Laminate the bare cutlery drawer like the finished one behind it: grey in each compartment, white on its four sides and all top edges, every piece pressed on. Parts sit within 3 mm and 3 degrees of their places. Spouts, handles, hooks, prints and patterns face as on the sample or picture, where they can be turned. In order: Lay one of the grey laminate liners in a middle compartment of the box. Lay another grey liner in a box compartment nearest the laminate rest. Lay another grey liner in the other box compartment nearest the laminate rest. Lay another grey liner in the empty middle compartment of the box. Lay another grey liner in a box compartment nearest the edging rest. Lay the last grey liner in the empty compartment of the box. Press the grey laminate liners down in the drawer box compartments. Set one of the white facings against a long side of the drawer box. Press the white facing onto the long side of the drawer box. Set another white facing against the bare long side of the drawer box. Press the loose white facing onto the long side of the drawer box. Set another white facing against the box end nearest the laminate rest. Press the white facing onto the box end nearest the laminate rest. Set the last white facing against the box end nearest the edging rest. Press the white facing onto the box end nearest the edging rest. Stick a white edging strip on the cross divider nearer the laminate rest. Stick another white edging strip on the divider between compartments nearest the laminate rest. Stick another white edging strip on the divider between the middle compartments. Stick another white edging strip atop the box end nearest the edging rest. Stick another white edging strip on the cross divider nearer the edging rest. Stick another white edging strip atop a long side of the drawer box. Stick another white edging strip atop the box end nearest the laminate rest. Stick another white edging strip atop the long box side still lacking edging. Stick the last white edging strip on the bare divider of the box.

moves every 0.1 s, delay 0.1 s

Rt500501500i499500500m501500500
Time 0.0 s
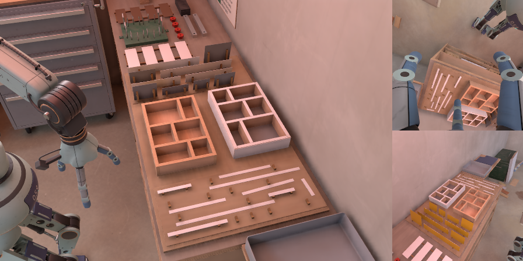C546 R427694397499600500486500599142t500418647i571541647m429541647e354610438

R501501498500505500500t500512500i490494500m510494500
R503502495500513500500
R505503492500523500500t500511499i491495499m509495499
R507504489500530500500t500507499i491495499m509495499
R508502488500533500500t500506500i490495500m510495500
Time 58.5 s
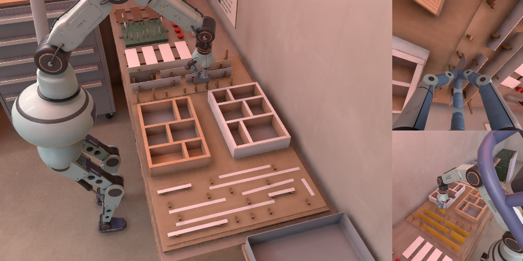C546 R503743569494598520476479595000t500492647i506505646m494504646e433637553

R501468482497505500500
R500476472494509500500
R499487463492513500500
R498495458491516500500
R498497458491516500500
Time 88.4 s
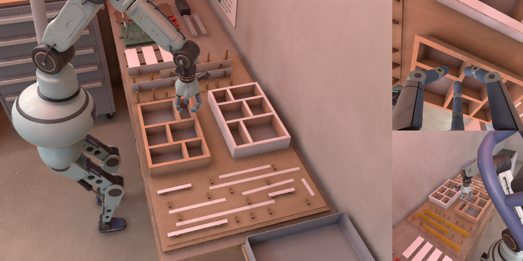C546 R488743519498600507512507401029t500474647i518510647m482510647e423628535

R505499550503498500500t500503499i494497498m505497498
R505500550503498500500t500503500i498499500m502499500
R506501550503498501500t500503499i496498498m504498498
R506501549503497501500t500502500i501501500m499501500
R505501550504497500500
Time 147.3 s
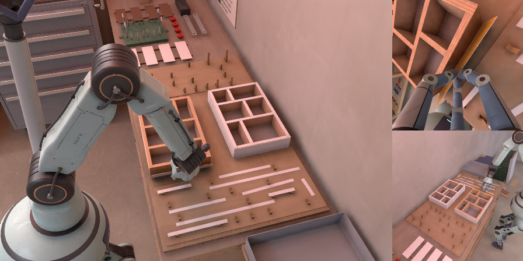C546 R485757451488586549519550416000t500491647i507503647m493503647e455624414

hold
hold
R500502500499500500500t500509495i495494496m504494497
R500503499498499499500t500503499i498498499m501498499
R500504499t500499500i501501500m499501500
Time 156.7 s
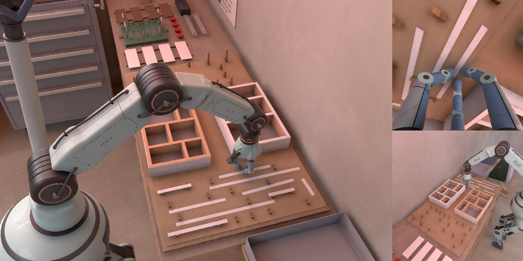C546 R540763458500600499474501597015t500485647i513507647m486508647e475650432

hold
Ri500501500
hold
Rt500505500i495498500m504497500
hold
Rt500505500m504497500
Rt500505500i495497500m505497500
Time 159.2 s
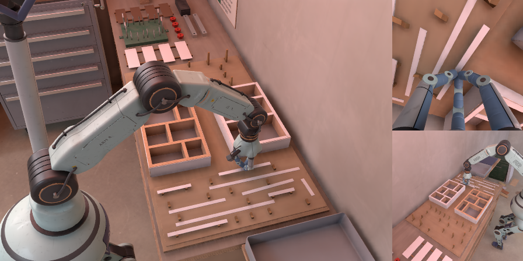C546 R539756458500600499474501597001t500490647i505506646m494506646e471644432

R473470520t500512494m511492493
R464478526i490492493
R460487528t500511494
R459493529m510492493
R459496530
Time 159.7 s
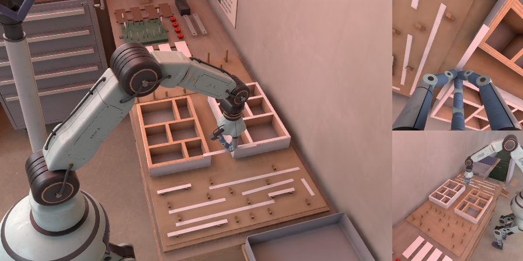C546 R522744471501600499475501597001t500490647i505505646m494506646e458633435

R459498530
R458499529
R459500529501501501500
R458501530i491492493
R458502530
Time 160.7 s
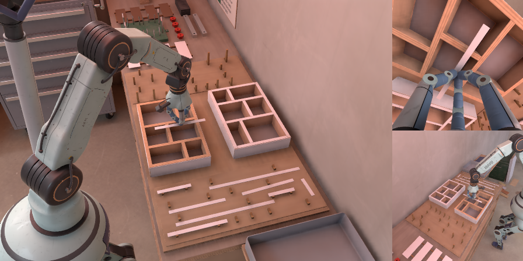C546 R480745502500600499476501597001t500490647i505505646m494505646e442628446

R480503514
R490502507501500501500
hold
hold
hold
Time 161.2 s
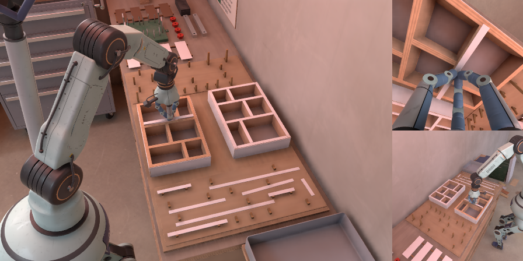C546 R471747508500600499477501597001t500490647i505505646m494505646e439628450

hold
R501505500503500501500t500510496i493494495m508494495
R501510499505500501500t500508496i494494496m506495496
R501510499504500501500t500507497i495495497m505495497
R501507500i496496497
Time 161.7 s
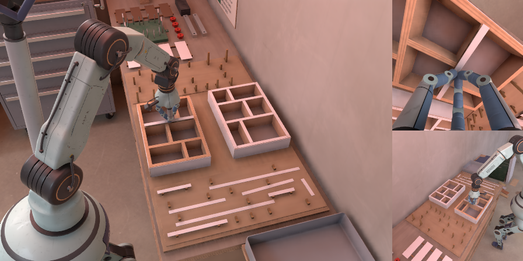C546 R472750508499600504477496597001t500490648i505505646m494505646e440629450

R501505500t500506497i497496498m504496498
R500505500
Rm503496498
Rt500505498
R500503500i497496498
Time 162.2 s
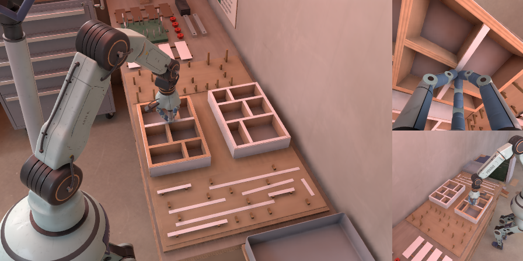C546 R472750508499600505477495597002t500491647i506506647m493506647e441629450

R500501500
R500500500t500504498
R500499500
Ri497496498
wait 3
Rm503496498
Rt500502498i500497498m501498498
Rt500498499i504500499m497500499
Rt500495500i507502500m494502500
Rt500494500m494502500
hold
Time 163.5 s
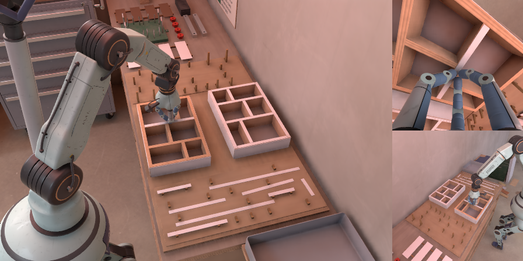C546 R472750508499600505477495597011t500486647i511507646m489507646e440629450

Rt500498500
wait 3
R500499500
R500493498
R501486493
R502486477499499499500
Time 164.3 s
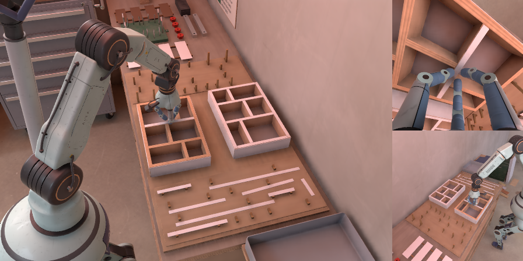C546 R472748508499600505477495597015t500484647i513508647m487508646e439627448

R504490462498499499500
R505493452497500500500
R506494448497500500500
R506496447497500499500
R505498447497499499500
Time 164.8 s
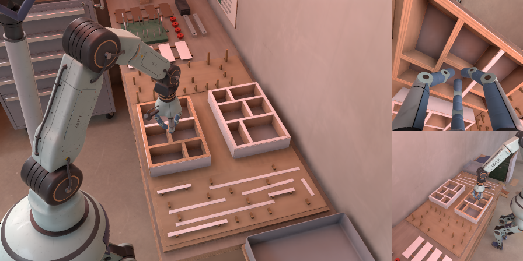C546 R474743485500600501476499597015t500484647i513508647m487508646e436619433

R505502447496499500500
R506505447496500500500
R506509449496500499500
R505512450496499499500
R505518453496499499500
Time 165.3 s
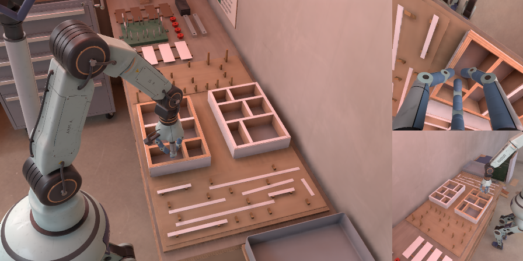C546 R476745459500600497475503597015t500484647i513508647m487508646e434615424

R505522458497500499500
R504521469
R502516479
R501509490
R500503497499500500500
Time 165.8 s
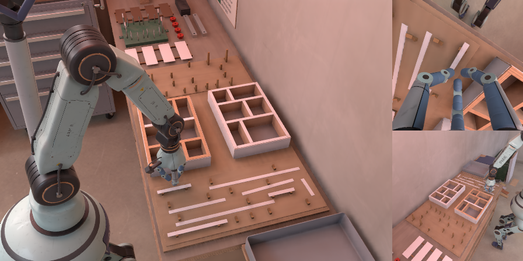C546 R478755439501600493475507596015t500484647i513508647m487508646e440617421

hold
hold
hold
R500505499501500500500
R500509498503500501500
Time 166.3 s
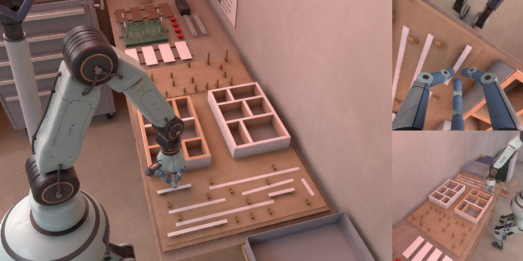C546 R478756439501600493475507596015t500484647i513508647m487508646e440617422

R500510498
R500508498502500500500
R500507499
R500505500
hold
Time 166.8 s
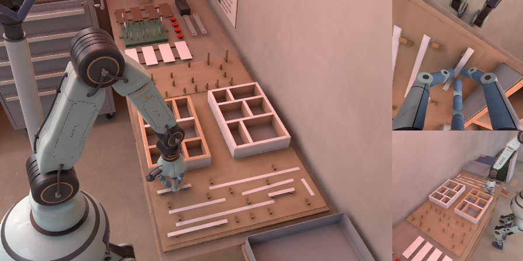C546 R477761438500600496475504597015t500484647i513508647m487508646e444620422

hold
hold
Rt500505500i496497500m504498500
hold
Rt500505500i495497500m504498500
Rt500505500i495497500m504497500
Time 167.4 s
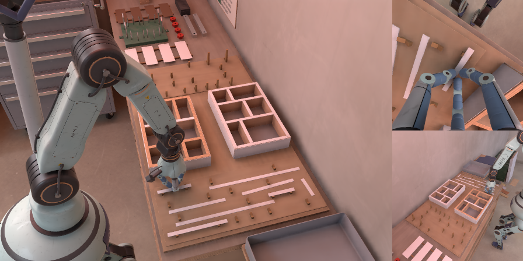C546 R477761438500600496475504597007t500489647i510506647m490506646e444620422

Rt500505500i495497500m504497500
Rt500500499i499499500m504497500
Rt500500499m505497499
Rt500505497i495496496m504497497
Rt500508497i492495495m506496495
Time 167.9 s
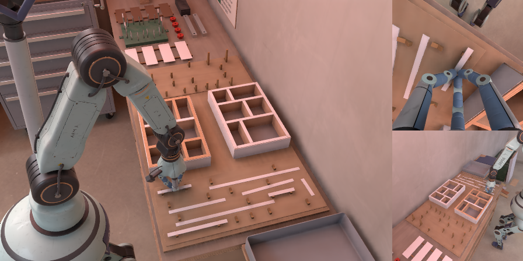C546 R477761438500600496475504597003t500489647i508505648m494505647e444620422

Rm505496496
hold
hold
R500491500
R500480502500499500500
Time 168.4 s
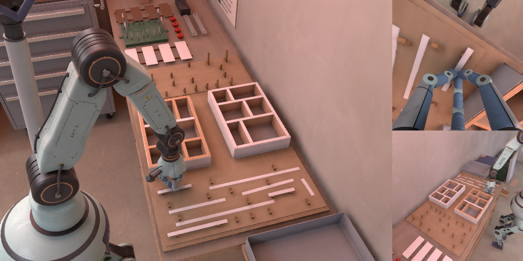C546 R477760438500600496475504597002t500490647i507505647m494505646e444620422

R500470511500494500500
R499466522500489500500
R498472533500483501500
R499482541500479501500
R499490545500477501500
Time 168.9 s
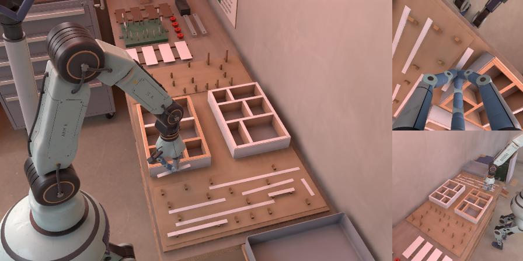C546 R477746449501600496456504590002t500490647i507505647m494505646e434614420

R499494545501477501500
R498497546501477501500
R498498545501477500500
R498499544501477500500
R499500543501477501500
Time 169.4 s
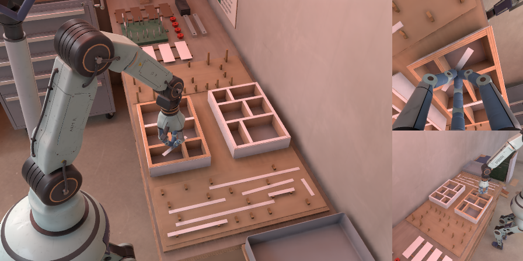C546 R477743473501600497422503563002t500490647i507505647m494505646e436617429

R499501544501477501500
R498501543501477501500
R498501542501478500500
R499501542501477500500
R499502542501477501500
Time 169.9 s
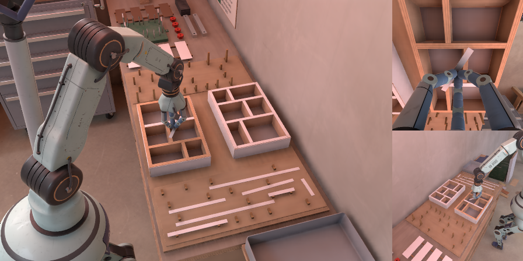C546 R477743496501600498403502525002t500490647i507505647m494505646e439624442

R499504544501477501500
R499505545501478500500
R498505544501480500500
R499505536500484500500
R499504525500489500500
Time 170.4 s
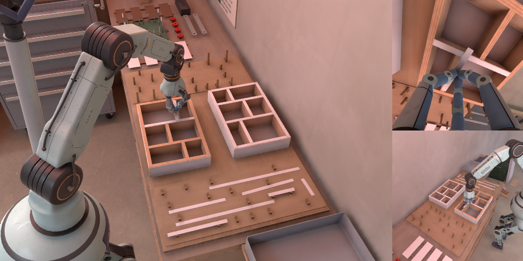C546 R476746520500600498401500484002t500490647i507505647m494505646e441634456

R500502513501494500500
hold
hold
R500500500
hold
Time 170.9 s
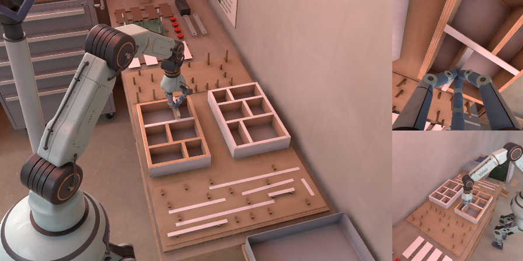C546 R476747525500600499403500477002t500490647i507505647m494505646e442638460

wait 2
R499505500501500498500
R499510500501500496500t500507497i494495497m504496497
R499510500501500496500
R499507500t500506497i495496497m503497498
R500505500i495496497
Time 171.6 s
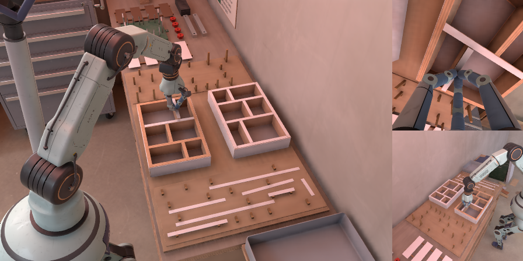C546 R476750525504600500403504477002t500490648i506505647m494505646e441638461

R500505500
hold
Rt500505498
R500502500
R500500500
R500499500i496496498m503497498
R500498500
hold
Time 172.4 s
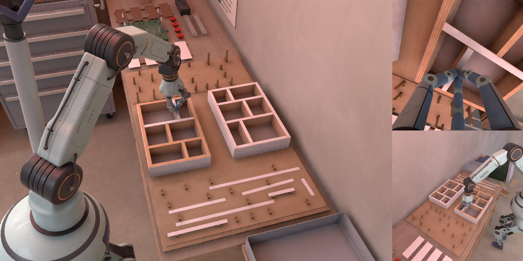C546 R476751525505600500403505477002t500490647i506505647m493505647e441638461

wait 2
Rt500504498i497497497m502497498
Rt500500498i501499498m499499499
Rt500496499i506501499m495501500
Rt500494500i507502500m494503500
Ri506503501m495503501
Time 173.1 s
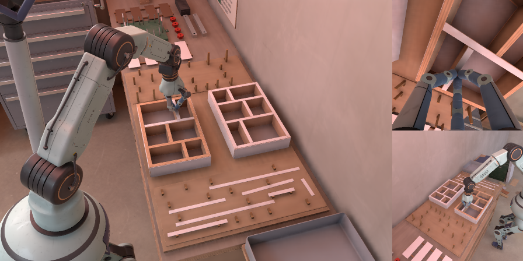C546 R476750525505600500403505477005t500489646i509505646m491505646e441638461

hold
hold
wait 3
R501496499
R503489497500501500500
R512488489500506500500
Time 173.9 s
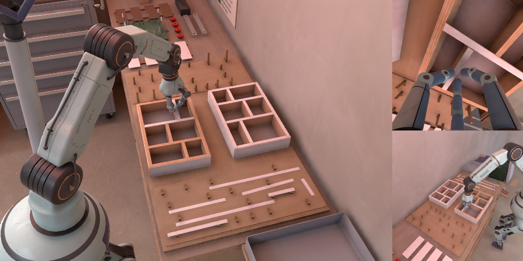C546 R476749525505600500403505477014t500485647i513507647m487507647e441638461

R524494477500512501500
R534499468500515501500
R539500463500518501500
R539501462500519501500
R539501463499518501500
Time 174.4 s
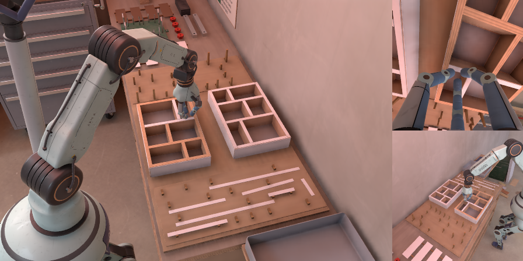C546 R493747508503600500400503506014t500485647i513507647m487507647e448635451

R540500462499518501500
R540499462500519501500
R540499463500519500500
R539500463500519500500
R538501463500518501500
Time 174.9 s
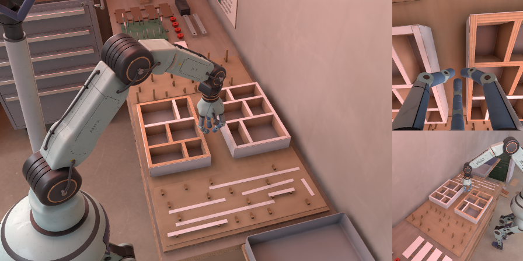C546 R514746487501600499408501540014t500485647i513507647m487507647e457636442

R538501463500518501500
R538501464500519500500
R537501465500519500500
R537502465500518500500
R537503465501518500500
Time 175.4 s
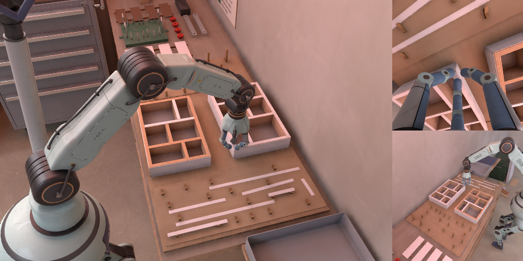C546 R532747469499600500425500566014t500485647i513507647m487507647e465640436

R536504465501518500500
R536504465500518501500
R537506464500518501500
R539509463501518500500
R538511463501517500500
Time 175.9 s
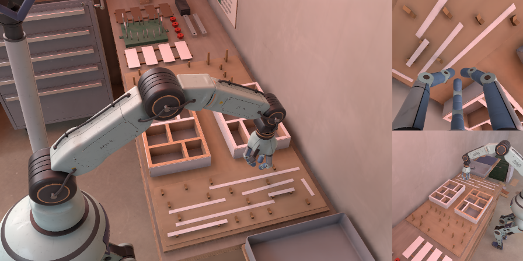C546 R554750448498600502455497589014t500485647i513507647m487507647e479652426

R537513464500516500500
R532512470500513499500
R523510478500509499500
R514506487500505499500
R506503495500502500500
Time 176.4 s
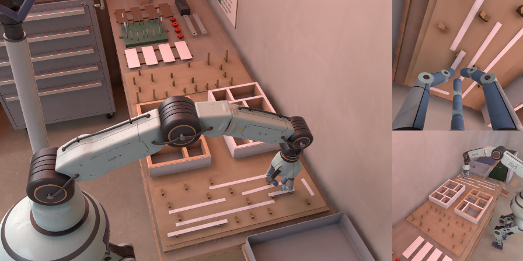C546 R569755433498600503474497597014t500485647i513507647m487507647e487667419

hold
R500500500
hold
hold
R500505500502500500500
R500509500504500501500
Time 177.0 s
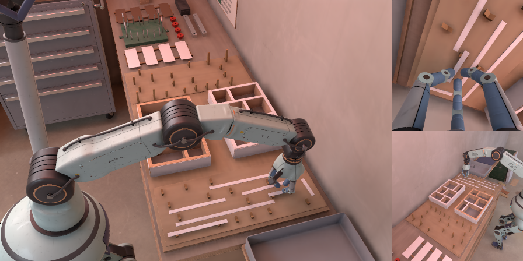C546 R569756433498600503475497597014t500485647i513507647m487507647e488668419

R500510500504500501500
R500509500
R499507501501500500500
R499505501
hold
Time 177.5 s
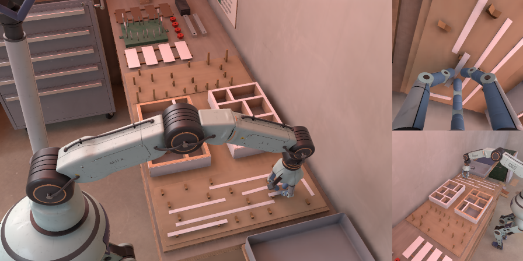C546 R569761433497600508475492597014t500485647i513507647m487507647e489670418

hold
hold
Rt500505500i495497500m505497500
hold
Rt500505500i495497500m505497500
Rt500505500i495497500m505497500
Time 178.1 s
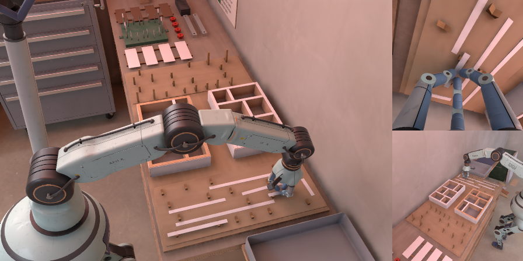C546 R569761433497600508475492597005t500489647i509505647m491505647e489670418

Rt500501500i495497500m505497500
Rt500503498i497498498m503498498
Rt500506496i494496495m506496495
Ri494496495m506496495
hold
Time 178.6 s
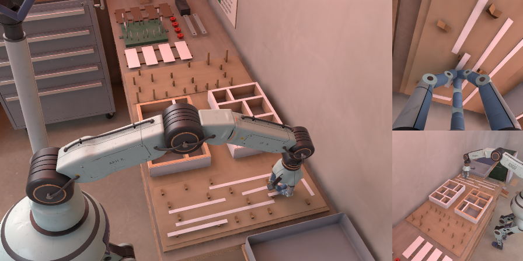C546 R569761433497600508475492597000t500491646i506503646m494503646e489670418

hold
R500495500t500503499i496498498m504498498
R500490500t500499499i500501499m500501499
R501487499t500495500i505504500m495503500
R501488498t500494501i507504501m493504501
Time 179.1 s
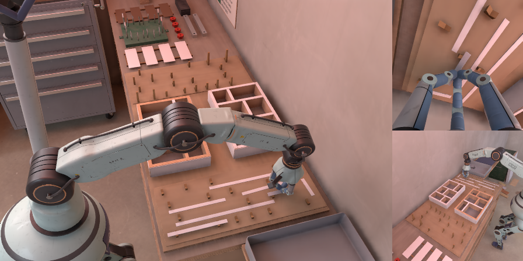C546 R569758433498600508475492597001t500491646i507504646m493504646e488669418

R500493499t500495501
hold
R500500500
hold
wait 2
R500504499506499502500
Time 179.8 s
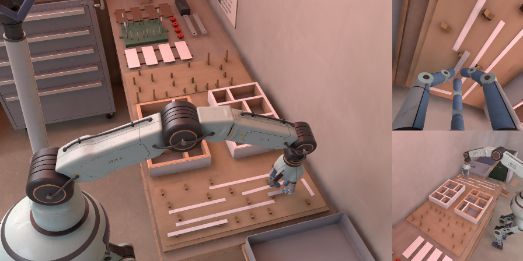C546 R569755433497600508475492597014t500485647i513507647m487507647e488668417

R501508499512499504500
R501510498513500504500
R500509499511500503500
R499508500507500502500
R500506501
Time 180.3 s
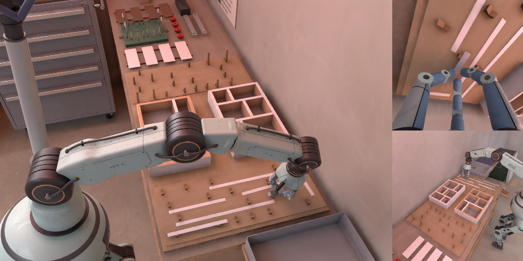C546 R569759433492596526475473593014t500485647i513507647m487507647e491674412

R500503501
hold
hold
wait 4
R500501500
hold
